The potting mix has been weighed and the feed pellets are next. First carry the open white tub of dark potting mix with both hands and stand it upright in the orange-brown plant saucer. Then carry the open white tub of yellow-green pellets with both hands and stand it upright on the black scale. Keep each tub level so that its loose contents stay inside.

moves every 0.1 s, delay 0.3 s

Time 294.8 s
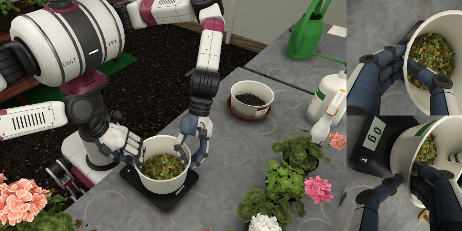C543 R470652368554584497584446496000t500490644i523511647m500507646r477510647e375580326 L510652366483587454402483505000t500511645i523496646m500495646r477495645e527576468

R500507500 L501508500
R500509500 L501510500
R500508501 L501509500
R500507501 L501507501
R500505501t500505498m500498499r500494498 L501506501t500493497i500502499m500503499
Rt500502499i500498499m500499499r500498499 Lt500498499i500501500m500501500r500501500
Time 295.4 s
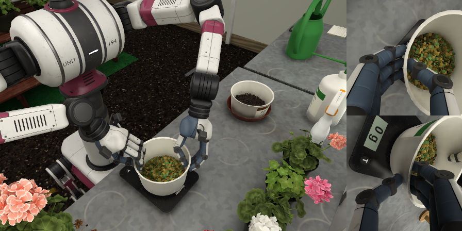C543 R470654367554584497584446496000t500490644i523511646m500507646r477510647e376581326 L510655366483587454402483505000t500511645i523496646m500495646r477495645e527577468

Rt500499500i500501500m500501500r500501500 Lt500501500i500499500m500499500r500499500
Rt500498500i500502500m500502500r500502500 Lt500502500i500498500m500498500r500498500
R501500500t500496500i500503500m500503500r500503500 Lt500503500i500496500m500496500r500496500
Rt500495500i500504500m500504500r500504500 Lt500504500i500495500m500495500r500495500
Rt500495500i500505500m500507500r500504499 Lt500506500i500491501m500491500r500493501
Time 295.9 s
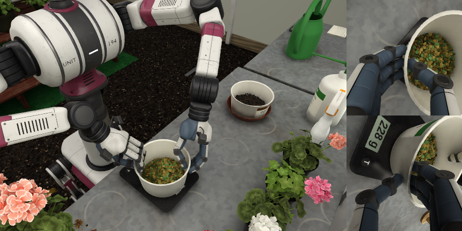C543 R469657368554584497584446496001t500489644i523512647m500508646r477511647e377582325 L510657367483587454402483505001t500513645i523496646m500494647r477494645e527578467

Ri500503500 Lt500504500i500492501m500493500r500494501
Rt500497501r500502500 Lt500501500r500495501
Li500497500
hold
Li500499500
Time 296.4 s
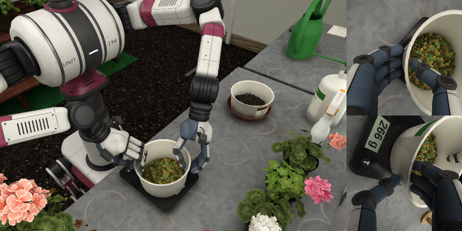C543 R470657368554584497584446496011t500484644i523516647m500514646r477516647e377582325 L510657367483587454402483505012t500518645i523489646m500488646r477488646e527578467

hold
hold
R499494500t500492500i500508500m500508500r500508500 L501494501t500508500i500491500m500492500r500491500e502501504
R498487500t500483500i500516500m500517500r500516500 L501487502t500516500i500483500m500483500r500483500
R497478501t500480500i500520500m500520500r500520500 L501478504t500521500i500480500m500480500r500480500
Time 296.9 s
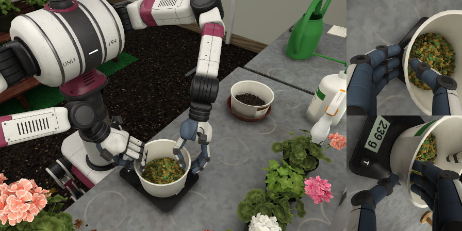C543 R470657368554584497584446496016t500482645i523517647m500516646r477517647e377582325 L510657367483587454402483505016t500518645i523485647m500485647r477485646e527578467

R496471501e490486503 L500471506i500484500m500484500r500484500
R496464500e486484503 L497464508
R495461500m500504500e485483504 L495461510
R495464500 L495464510
R496470500 L495470509
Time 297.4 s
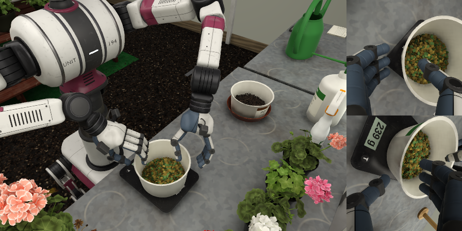C543 R469648368554584497584446496051t500465645i523535647m500534647r477535647e373578326 L510649368483587454402483505051t500535646i523466647m500466647r477466647e528574470

R498479500 L497478507
R498486500 L498486505
R499493500 L499493502e501501502
Le502504501
hold
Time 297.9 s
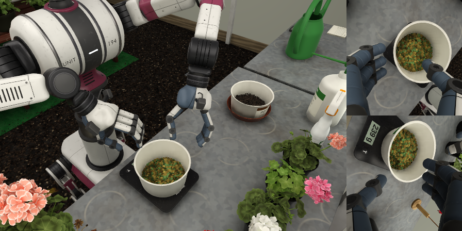C543 R466632368554584497584446496058t500461645i523538647m500538647r477538647e367570328 L508632373483587454402484505059t500539645i523462647m500463647r477463647e526564477

hold
hold
hold
R500500500
hold
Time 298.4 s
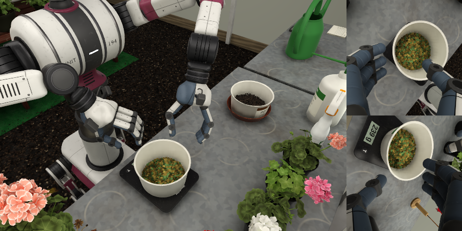C543 R466629368554584497584446496059t500461645i523538647m500538647r477538647e367570329 L508630374483587454402483505059t500539645i523462647m500463647r477462647e527564478

hold
hold
hold
hold
hold
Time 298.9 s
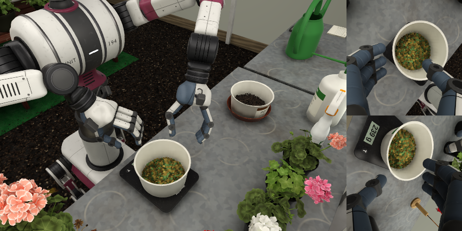C543 R466629368554584497584446496059t500461645i523538647m500538647r477538647e367570329 L507630374483587454402483505059t500539645i523462647m500463647r477462647e527564478

done
